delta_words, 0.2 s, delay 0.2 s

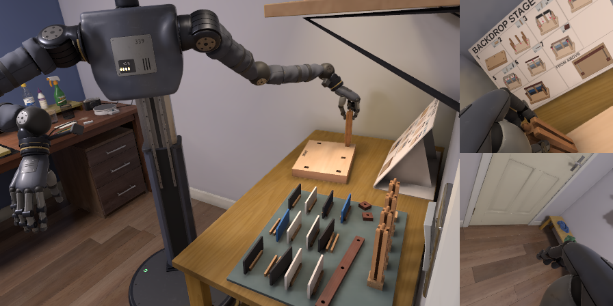R -469 412 640, 0 100 0, 12 0 -99, 96, tips 15 -12 123, 21 106 124, 4 106 125, -13 107 122, -28 104 102. L 480 488 1335, 2 100 -2, -90 3 43, 7, tips 16 -32 123, 16 -64 124, 6 -45 63, -10 -43 56, -22 -42 51. Base. Camera 664, -4 42 91, 100 9 0

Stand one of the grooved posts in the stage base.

R right 2 tipaway 0 L left 1 down 28 away 1 tipaway 0 close 7t501483495i502516494m500500501r500501501l500500500
